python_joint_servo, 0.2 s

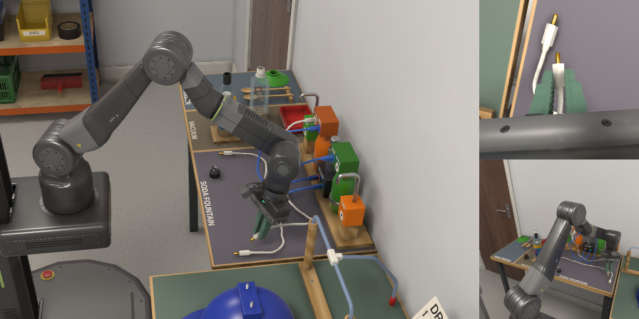R joints 20 51 67 -5 73 141, 560 -266 56, -21 -1 -98, -36 93 7, 12. Torso joints 356. Base. Camera 269 -1474 1209, 15 79 -60, 99 -16 3
arm.servo_j([0.342, 0.897, 1.162, -0.083, 1.279, 2.460])
arm.gripper.move(0.012)
torso.move(0.356)
base.move(0.000, 0.000, 0.000)

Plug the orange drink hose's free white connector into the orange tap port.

arm.servo_j([0.369, 0.825, 1.264, -0.051, 1.047, 2.132])
arm.gripper.move(0.000)
